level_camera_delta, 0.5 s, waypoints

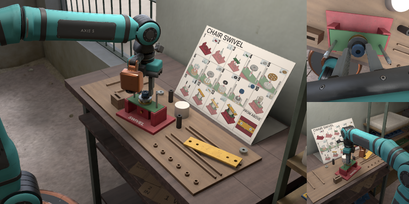R -26 633 1118, 0 100 0, 92 0 -38, 33. Camera 757, 0 52 86, 100 0 0

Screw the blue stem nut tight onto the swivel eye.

R500500500500363499500
